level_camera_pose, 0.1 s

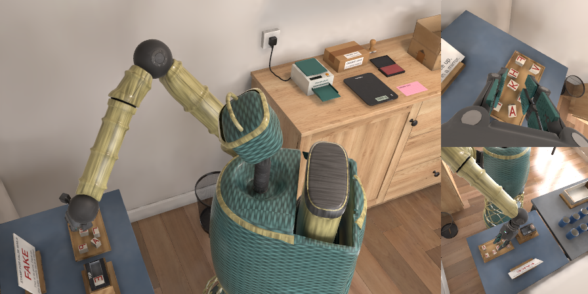R -464 1218 918, -33 83 45, 80 0 60, 37. Camera 1324, 0 69 72, 100 -1 0
R384805479467583545580500560037

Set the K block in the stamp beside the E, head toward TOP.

R383806482473582551588499547037
